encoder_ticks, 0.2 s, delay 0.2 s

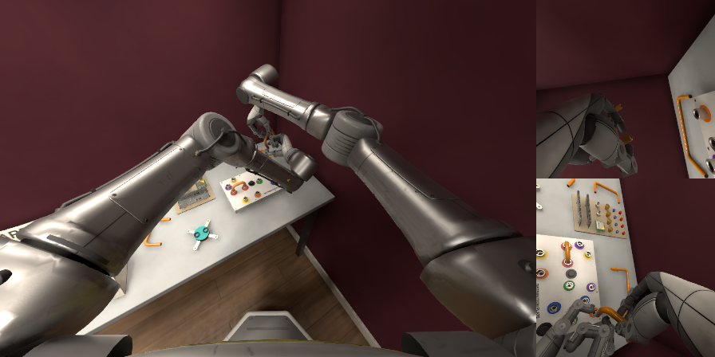R joints 83 13 -61 50 67 -79 -24, 800 3 1019, 9 -48 -87, 35 83 -42, 7, tips 16 37 134, 25 61 135, 6 60 135, -11 46 60. L joints 91 4 -123 68 33 -95 77, 768 -1 975, 41 83 -38, -90 29 -33, 10, tips 17 -32 122, 19 -70 123, 7 -47 72, -11 -45 63. Torso joints 759. Base. Camera 138 -1 1457, 68 0 -74, -1 -100 0
2997,2196,1356,2620,2814,1153,1778,7,16,37,134,25,61,135,6,60,135,-11,46,60,3079,2088,653,2816,2427,966,2930,10,17,-32,122,19,-70,123,7,-47,72,-11,-45,63,759,0,0,2048

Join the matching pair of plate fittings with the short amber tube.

2997,2196,1356,2622,2814,1153,1779,0,16,53,129,24,54,133,6,51,131,-11,46,60,3088,2079,672,2827,2434,945,2926,12,17,-31,123,18,-70,123,7,-47,80,-11,-44,71,759,0,0,2048
